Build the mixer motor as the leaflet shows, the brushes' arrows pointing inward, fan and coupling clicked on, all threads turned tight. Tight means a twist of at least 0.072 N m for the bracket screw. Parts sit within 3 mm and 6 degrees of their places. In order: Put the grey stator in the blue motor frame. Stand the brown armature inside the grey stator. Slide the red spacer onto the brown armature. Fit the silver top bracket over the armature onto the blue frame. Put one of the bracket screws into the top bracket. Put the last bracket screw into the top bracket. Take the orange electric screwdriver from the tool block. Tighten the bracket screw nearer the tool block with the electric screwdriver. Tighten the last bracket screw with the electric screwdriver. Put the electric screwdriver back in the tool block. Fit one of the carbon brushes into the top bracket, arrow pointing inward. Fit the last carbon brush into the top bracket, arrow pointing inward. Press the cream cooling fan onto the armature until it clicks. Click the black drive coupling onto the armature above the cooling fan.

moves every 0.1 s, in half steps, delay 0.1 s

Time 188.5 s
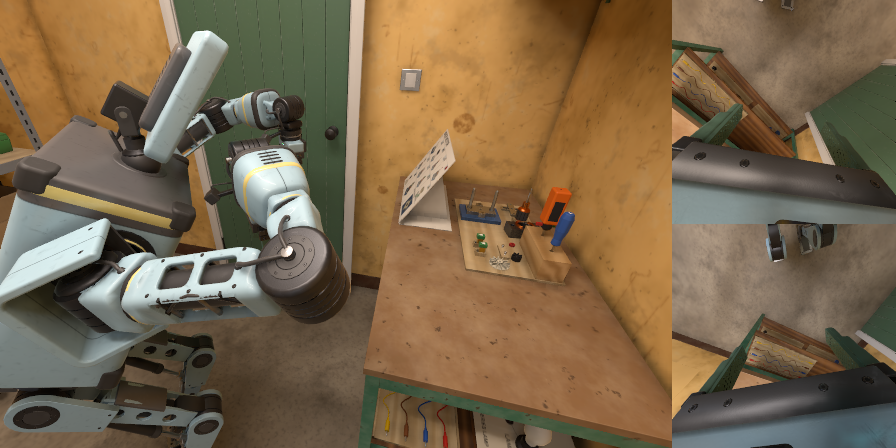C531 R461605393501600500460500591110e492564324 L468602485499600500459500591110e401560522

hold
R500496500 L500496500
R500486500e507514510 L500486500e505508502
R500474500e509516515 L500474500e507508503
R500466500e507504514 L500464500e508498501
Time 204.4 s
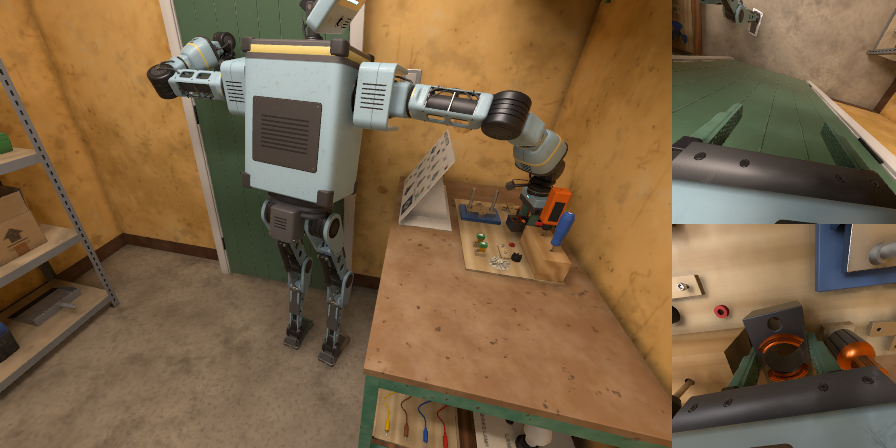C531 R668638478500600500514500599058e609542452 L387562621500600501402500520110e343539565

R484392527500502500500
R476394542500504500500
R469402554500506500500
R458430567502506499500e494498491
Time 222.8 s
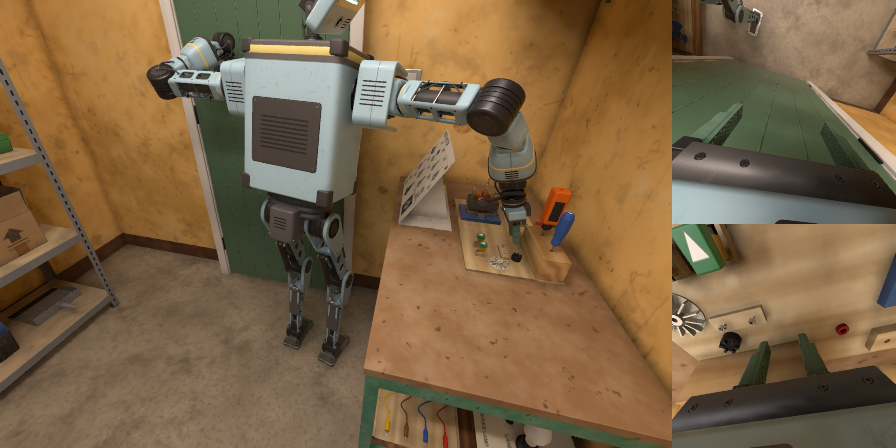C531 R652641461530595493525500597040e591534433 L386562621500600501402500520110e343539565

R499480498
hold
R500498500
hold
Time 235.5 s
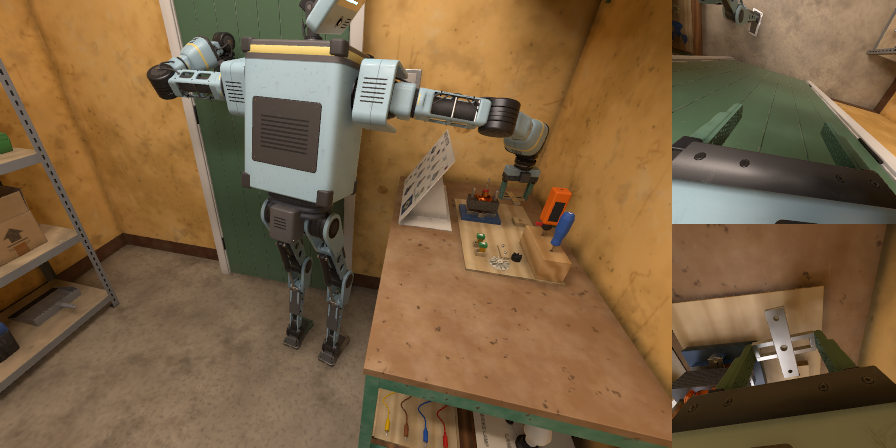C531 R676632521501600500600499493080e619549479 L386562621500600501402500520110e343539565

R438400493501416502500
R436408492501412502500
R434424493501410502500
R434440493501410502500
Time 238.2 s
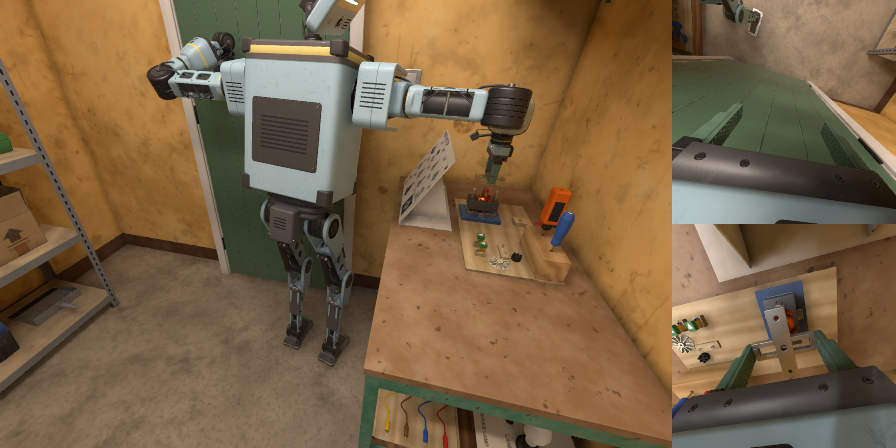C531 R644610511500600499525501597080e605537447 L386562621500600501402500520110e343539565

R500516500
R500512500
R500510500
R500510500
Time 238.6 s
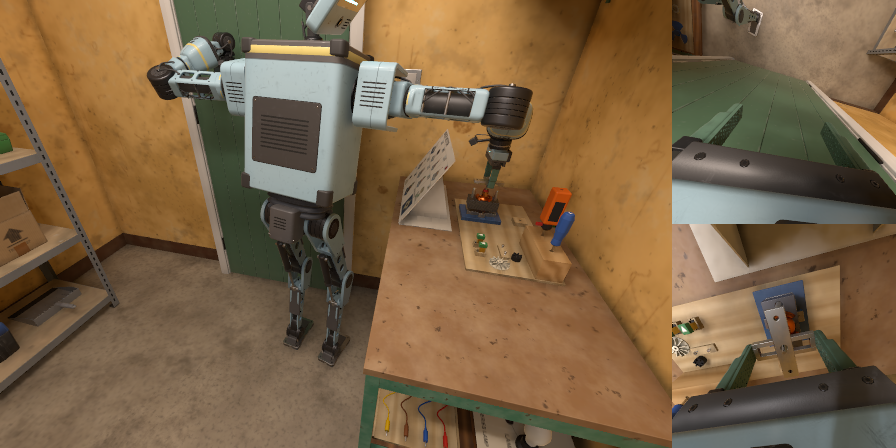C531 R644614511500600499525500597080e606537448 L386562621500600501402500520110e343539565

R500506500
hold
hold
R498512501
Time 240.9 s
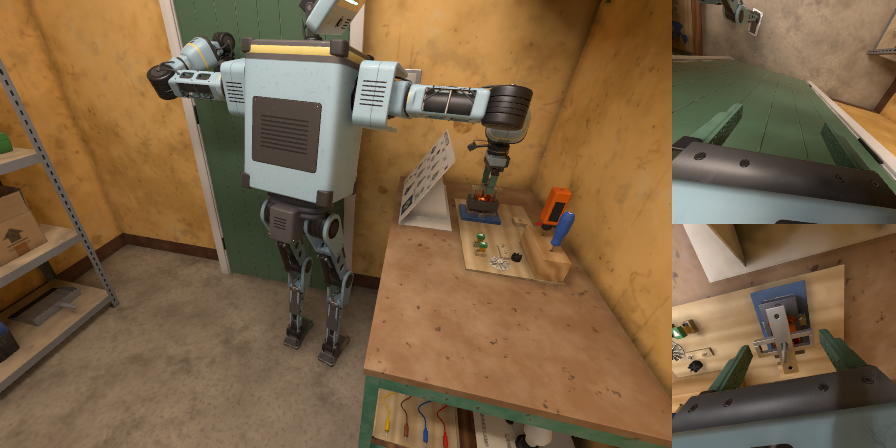C531 R643618511500600499525500597094e606537449 L386562621500600501402500520110e343539565

R500420492500504500500
R498424478500510500500
R497444455500518500460
R495476427500530500460e456494452
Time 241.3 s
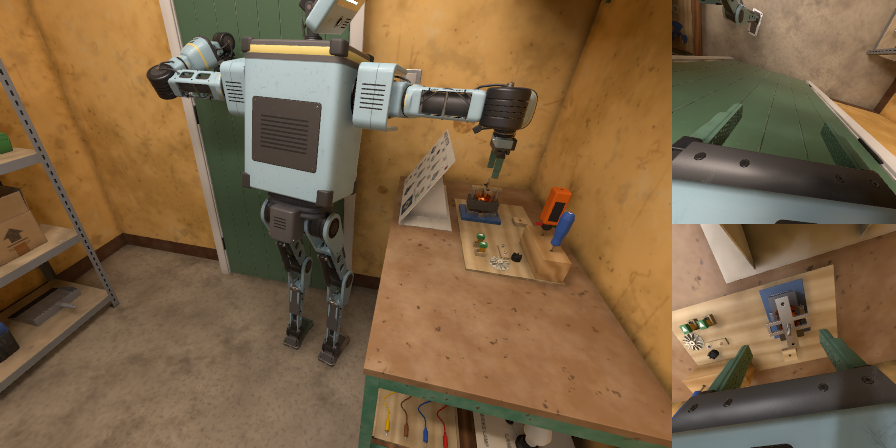C531 R643601508501600500530500595094e603536444 L386563621500600500402500520110e343539565

R496510408500538500460e446494446
R495542402501540502500e448492452
R493564405501538502500e452494461
R495572408500536500460e458498468
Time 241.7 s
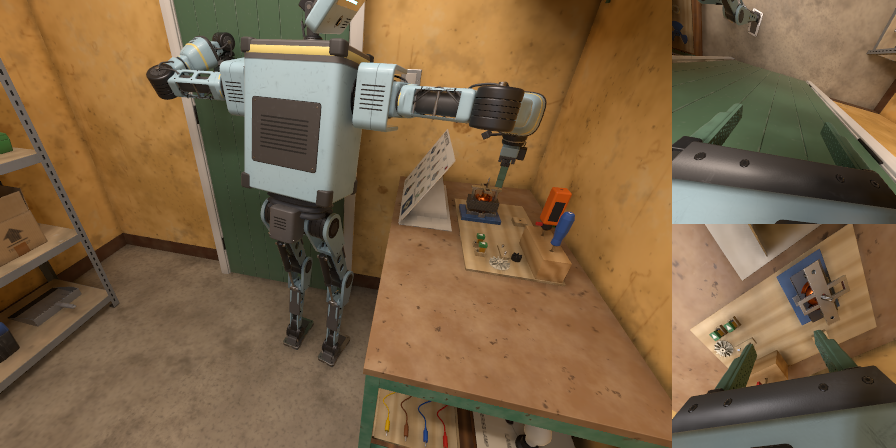C531 R642606488500600500555500583074e592534433 L386562621500600501402500520110e343539565

R495578410499536498460e467504476
R496578412499538498500e472508479
R494578415500536500500e478510485
R496572420500532500500e485514490
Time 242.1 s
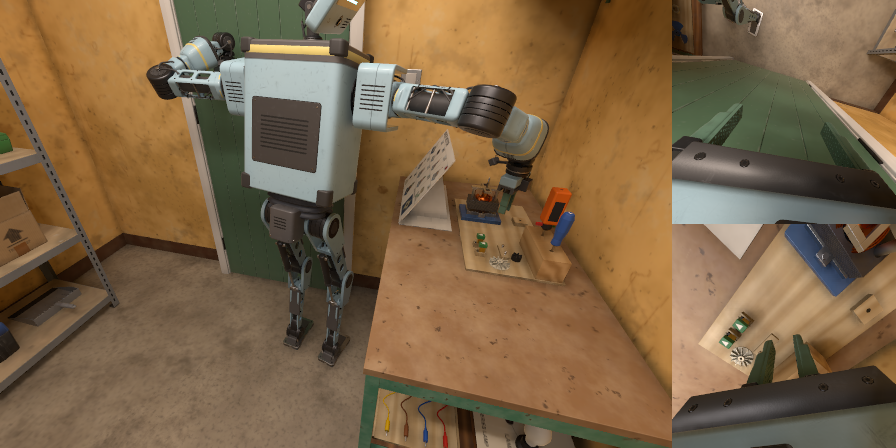C531 R641623468500600500577500564027e584535427 L386562621500600501402500520110e343539565

R498560436500526500500e490514492
R498540461500516500500e495512497
R499522480500508500500
R500508494
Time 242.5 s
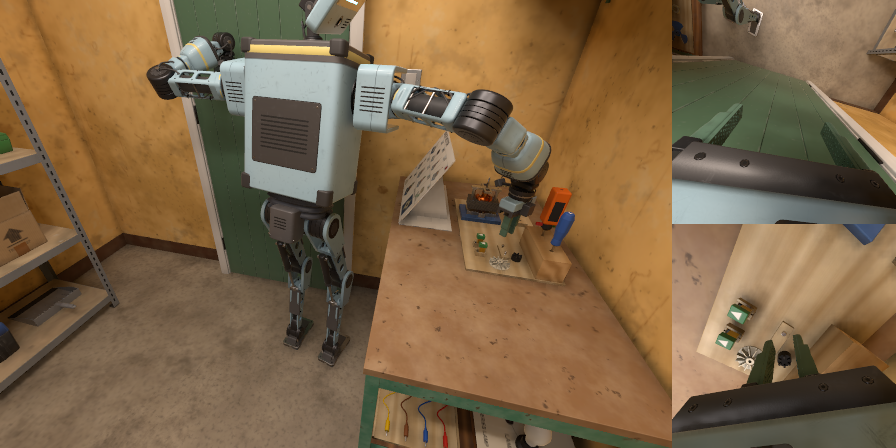C531 R640635456500600500586500551027e582538426 L386563621500600500402500520110e343539565

hold
hold
R500514500
R500528500
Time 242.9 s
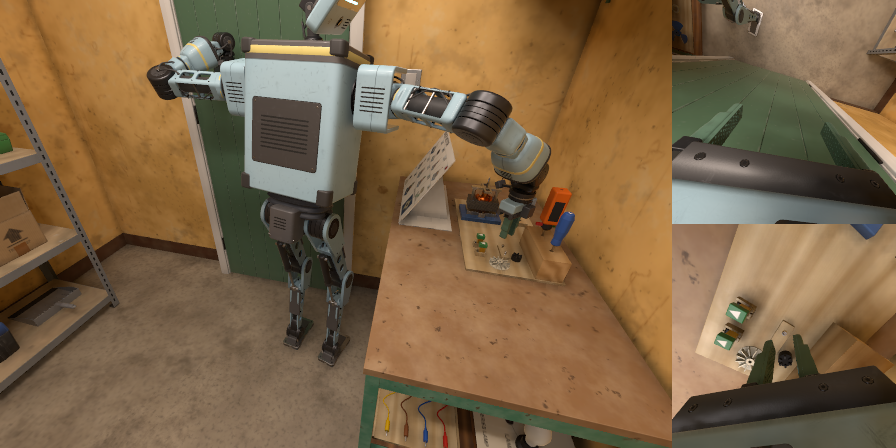C531 R640636456500600501586500550027e582539426 L386562621500600501402500520110e343539565

R501540502
R502544501
R502532499
R500516500
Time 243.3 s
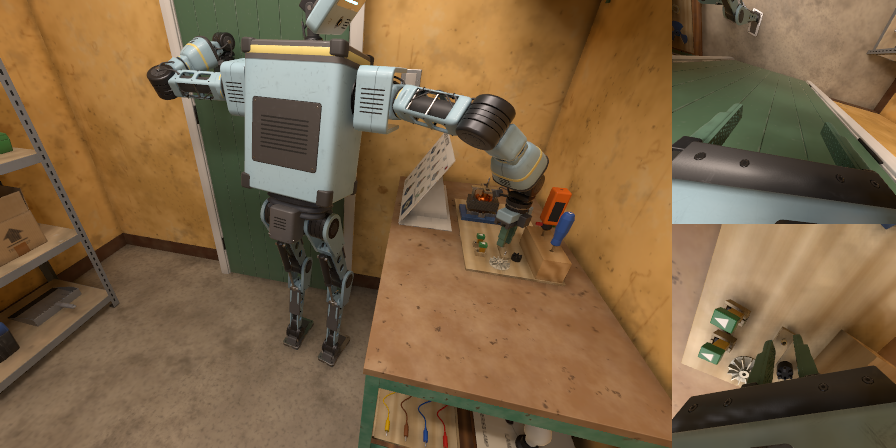C531 R640644456500600500586500551027e585541428 L386562621500600501402500520110e343539565

hold
hold
R500498500500500500474
hold
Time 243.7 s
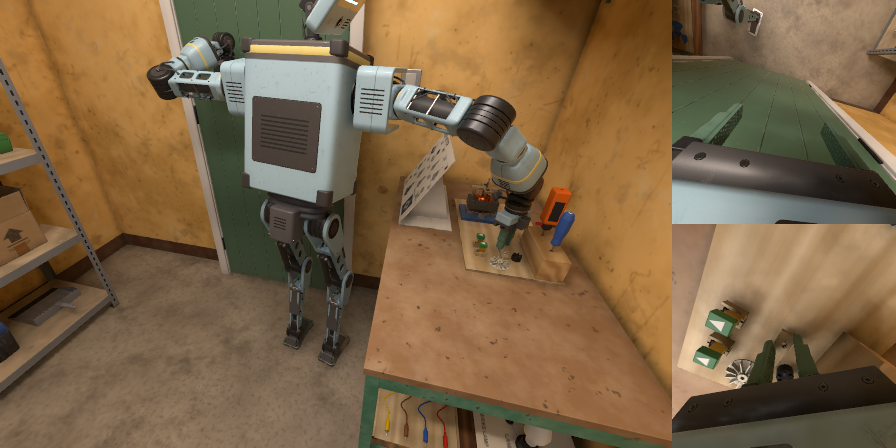C531 R640645456500600500586500550027e586542428 L386562621500600501402500520110e343539565

hold
hold
hold
hold
R500494500
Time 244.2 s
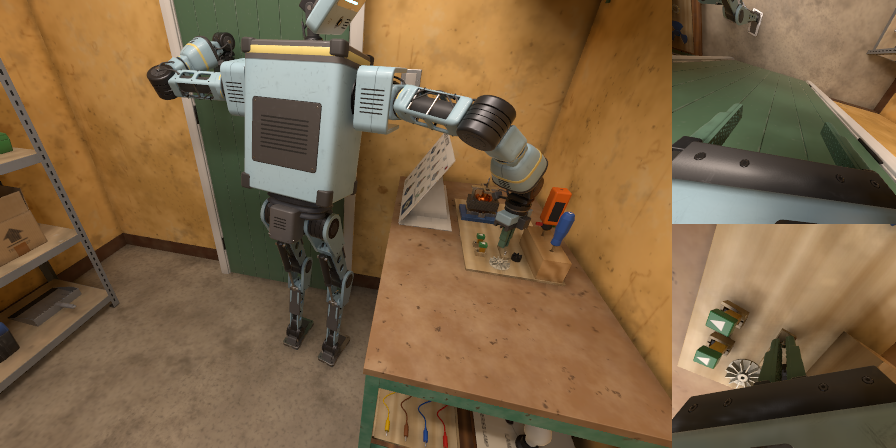C531 R640645456500600500586500550008e586542428 L386562621500600501402500520110e343539565

R500486500e492498494
R500474500e487494491
R500462500e485488490
R499456504e487484491
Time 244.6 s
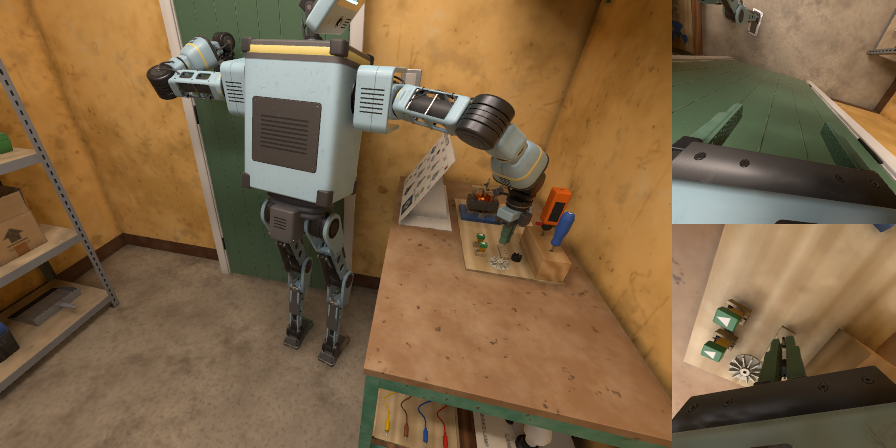C531 R640641456500600500586500550008e585541427 L386562621500600501402500520110e343539565

R498452517e490482492
R494452539e498484499
R492450564e505486505
R492448587e518488514
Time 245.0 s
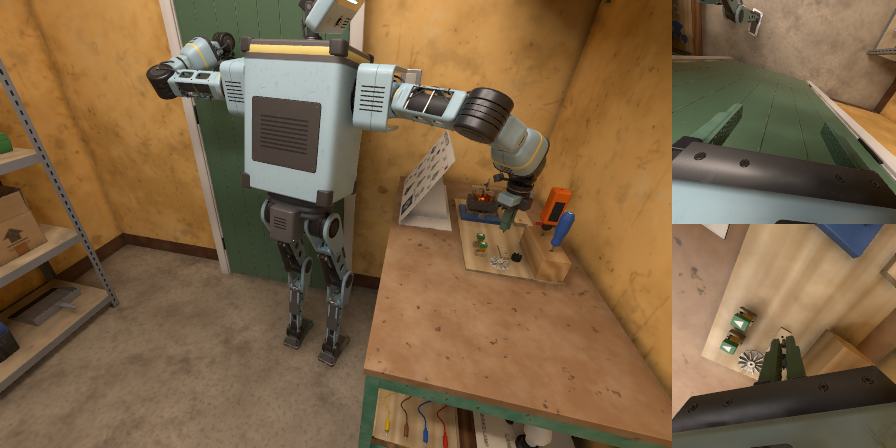C531 R639630462500600500586500550008e582537426 L386563621500600500402500520110e343539565

R489448600e525494518
R488448603e533498522
R488448603e539500529
R488454603e542506532
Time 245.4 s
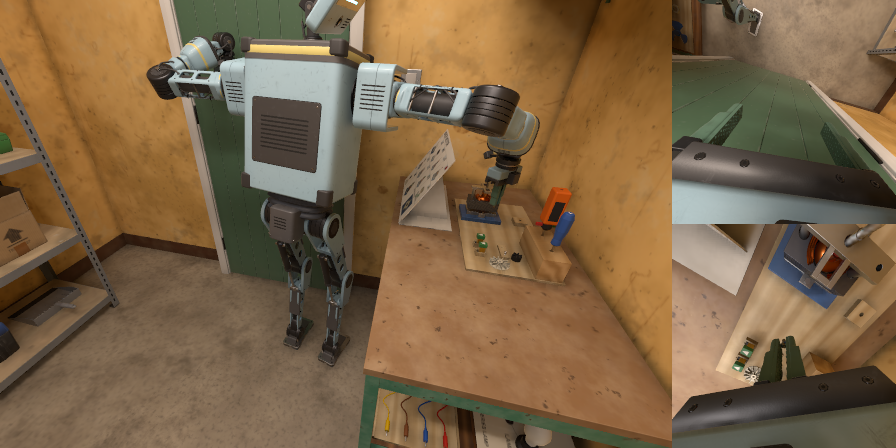C531 R637618484501600500586499550008e587535429 L386562621500600501402500520110e343539565

R486464605e549510543
R488476603e552510548
R489490592e551512551
R493498566
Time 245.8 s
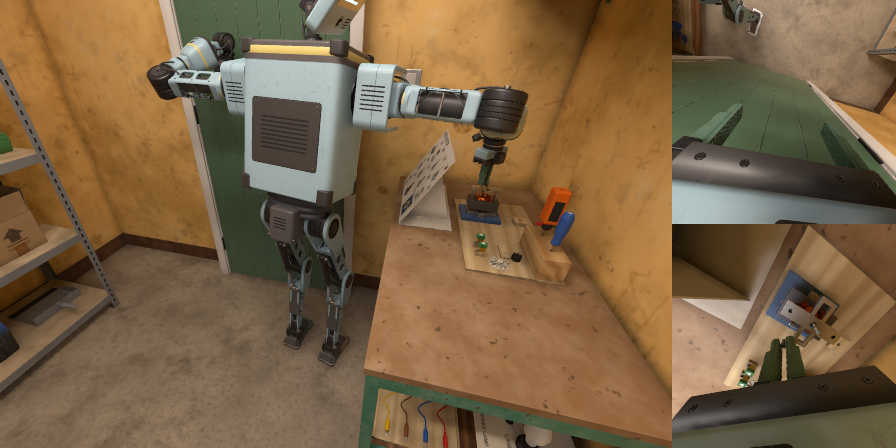C531 R634611507500600500586499550008e598537438 L386562621500600501402500520110e343539565

R496502538
R498502517
hold
hold
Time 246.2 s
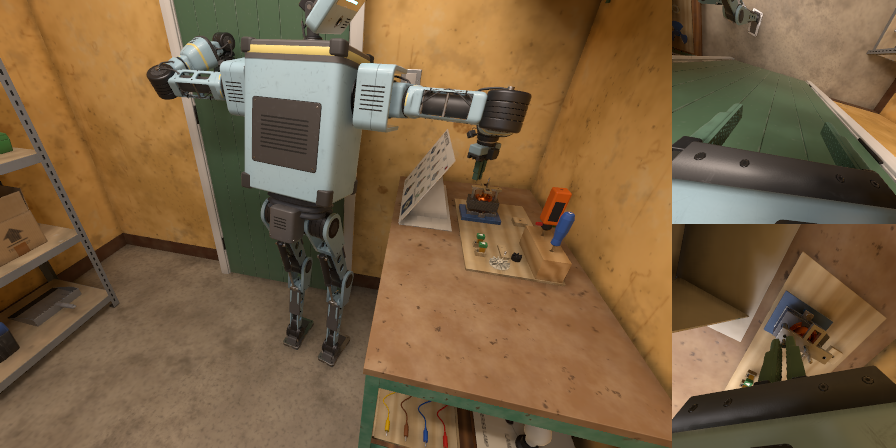C531 R633611514501600501586499550008e604538445 L386562621500600501402500520110e343539565

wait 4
R502506499501500498500
R502512501503498495500
R502514499503500497500
R502512499
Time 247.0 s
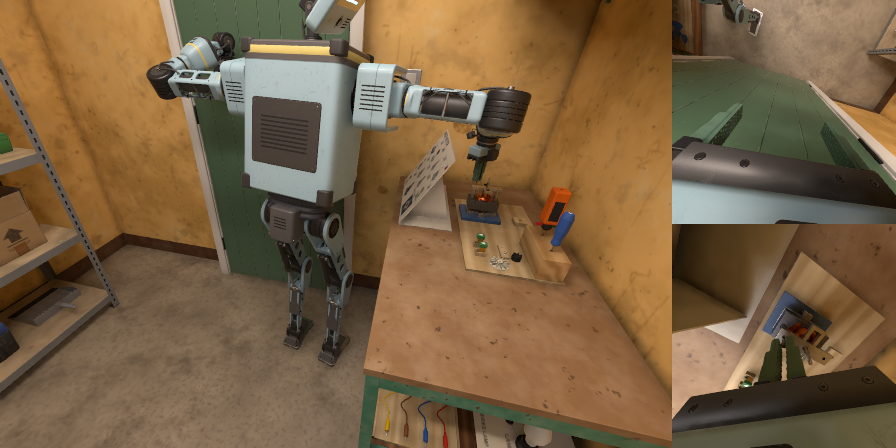C531 R634613514502600502586497551008e603538444 L386562621500600501402500520110e343539565

R500512500500500500500
R500512500
R500508500
hold
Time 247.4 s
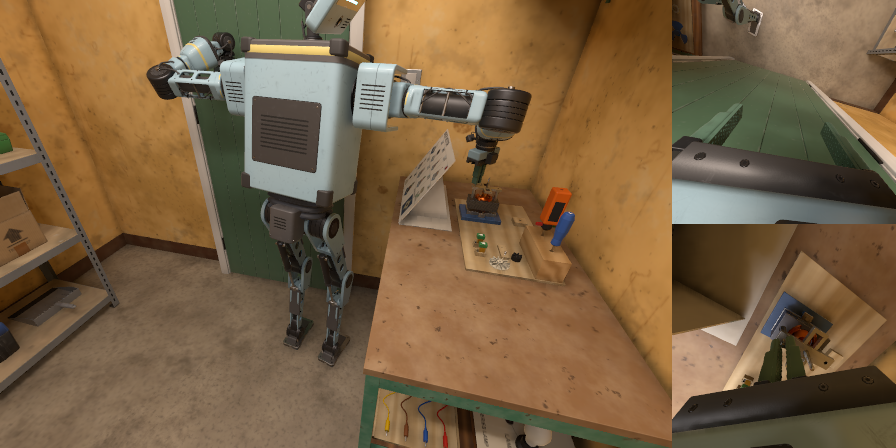C531 R634615514503600502586497551008e603538445 L386562621500600501402500520110e343539565

hold
R500504500
R500508500
R500508500
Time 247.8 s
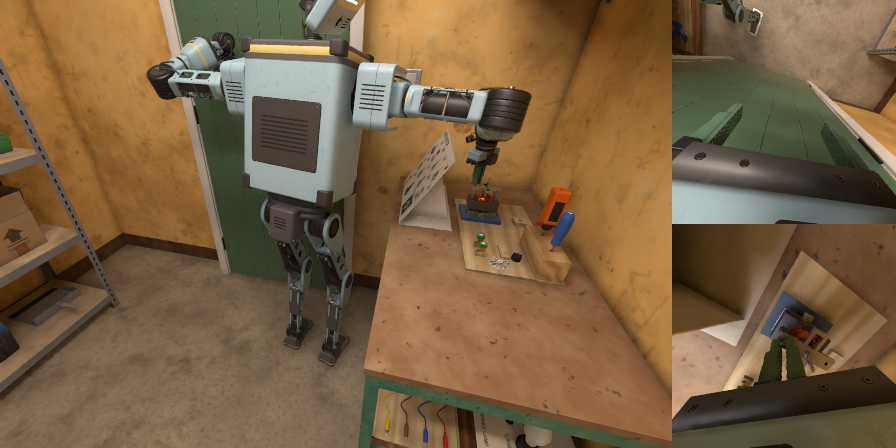C531 R634616514503600502586497551008e604538445 L386562621500600501402500520110e343539565

hold
R500502500
hold
hold
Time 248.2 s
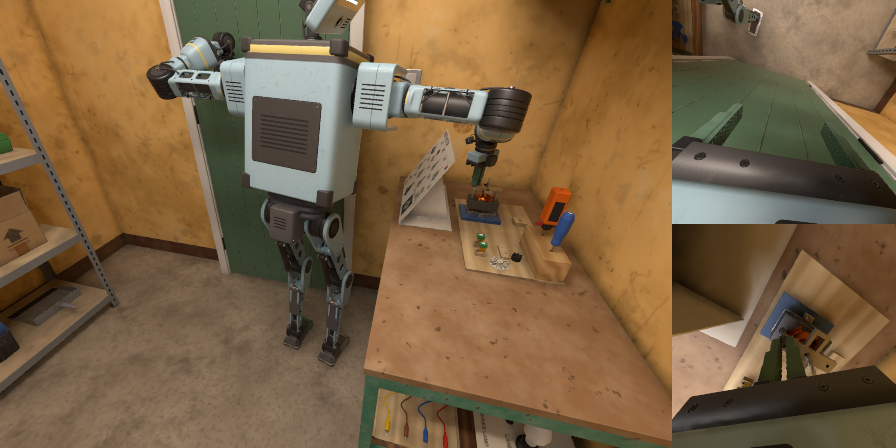C531 R634617514503600502586497550008e604538445 L386562621500600501402500520110e343539565

R500502500500500500514
hold
hold
hold
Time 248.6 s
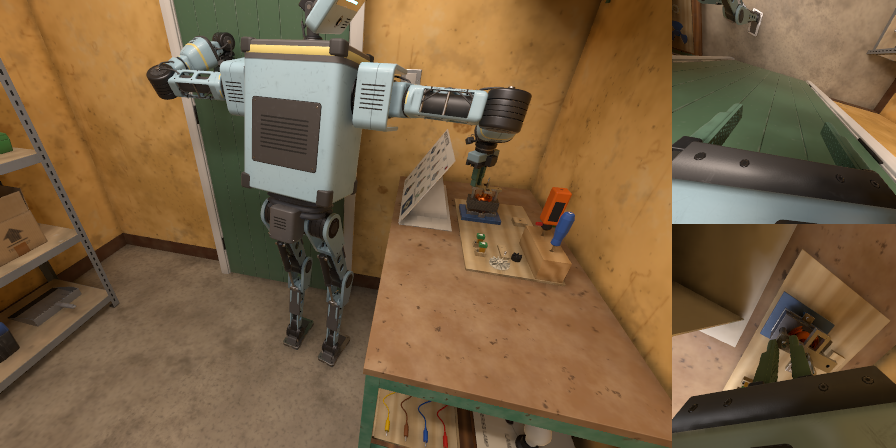C531 R634617514502600502586497550022e604538445 L386562621500600501402500520110e343539565

R500494500
R499482498
R500474484500494500504
R502472460500486500500
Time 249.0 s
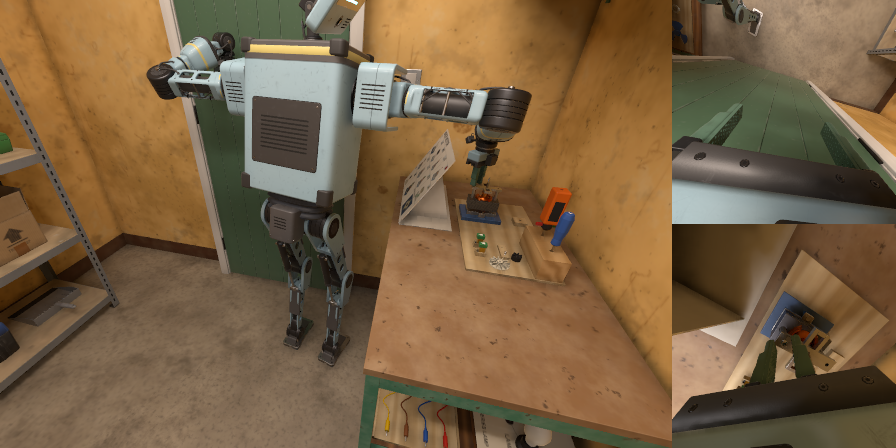C531 R634616514503600502586497551022e603538445 L386562621500600501402500520110e343539565

R505482433500478500500e457494453
R505502408500470500500e447492448
R506522395498466501500e443490449
R507534393498466501500e450490459
